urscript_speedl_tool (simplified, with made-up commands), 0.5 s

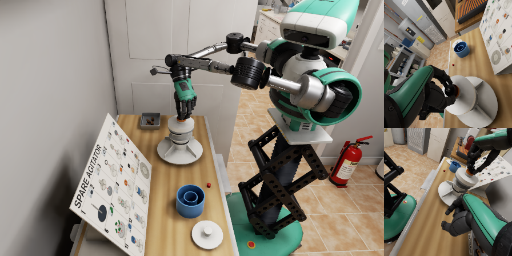R 32 612 1119, 21 98 -2, -9 0 -100, 8, tips 15 30 124, 15 63 125, 6 43 74, -10 40 66, -22 39 60. L -10 538 902, -1 100 0, -51 -1 86, 27, tips 15 -24 125, 24 -67 125, 6 -66 126, -10 -40 66, -21 -39 60. Base. Camera 751, 3 56 83, 100 -6 0

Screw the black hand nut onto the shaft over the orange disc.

right: speedl(in_tool([0.000, 0.000, 0.000, 0.00, 0.00, 0.00]), a=5)
right: rq_move(233)
right: set_thumb([0.000, 0.000, 0.000])
right: set_index([0.000, 0.000, 0.000])
right: set_middle([0.000, 0.000, 0.000])
right: set_ring([0.000, 0.000, 0.000])
right: set_little([0.000, 0.000, 0.000])
left: speedl(in_tool([0.002, 0.001, 0.000, 0.00, -0.01, 1.31]), a=5)
left: rq_move(231)
left: set_thumb([0.004, -0.038, -0.012])
left: set_index([-0.002, 0.018, -0.005])
left: set_middle([0.000, 0.013, -0.008])
left: set_ring([0.000, 0.000, -0.011])
left: set_little([0.002, -0.001, -0.008])
set_base([0.000, 0.000, 0.000])
